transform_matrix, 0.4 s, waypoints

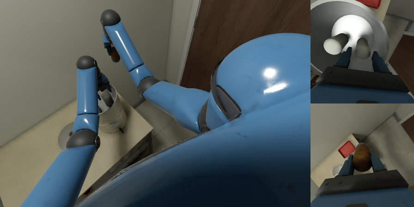R 727 -249 412, 34 -1 -94, -36 -93 -12, 48. L 604 -79 296, 3 -1 -100, 15 -99 2, 62. Base. Head -37 60. Camera 84 -41 948, 40 -30 -87, -61 -80 0
right matrix: 0.867 -0.360 0.345 0.727 -0.378 -0.926 -0.014 -0.249 0.324 -0.118 -0.939 0.412; gripper: 0.048
left matrix: 0.989 0.147 0.025 0.604 0.147 -0.989 -0.014 -0.079 0.023 0.018 -1.000 0.296; gripper: 0.062
base: 0.000 0.000 0.000
head: -0.650 1.050

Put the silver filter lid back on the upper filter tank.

right matrix: 0.866 -0.360 0.346 0.726 -0.378 -0.926 -0.015 -0.248 0.326 -0.118 -0.938 0.413; gripper: 0.037
left matrix: 0.948 0.183 0.261 0.619 0.215 -0.971 -0.100 -0.029 0.235 0.151 -0.960 0.338
